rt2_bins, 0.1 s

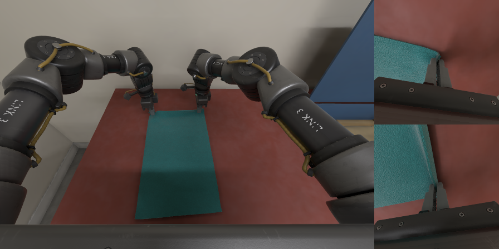R 661 -64 19, 0 3 -100, 100 6 0, 4. L 643 179 20, 1 -3 -100, 100 7 0, 4. Base. Head 0 52. Camera 127 0 577, 61 0 -79, 0 -100 0

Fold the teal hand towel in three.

0 125 128 135 129 121 128 252 125 128 134 129 120 129 252 128 128 128 128 128
